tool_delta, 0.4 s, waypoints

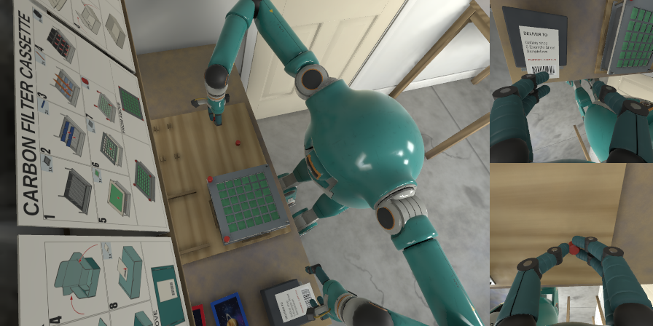R -3 940 598, 1 100 -1, -29 1 96, 5, tips 0 -11 145, 12 9 146, -12 14 146. L 278 818 18, -14 94 30, -27 -33 90, 67, tips 0 43 145, 12 -41 147, -12 -41 146. Base. Camera 1004, 10 91 41, 99 -11 0

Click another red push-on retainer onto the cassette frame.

R483442451499501500495t500526484i500478489m500477488 L500500500500500500499t500500501i500500500m500500500 B500500500
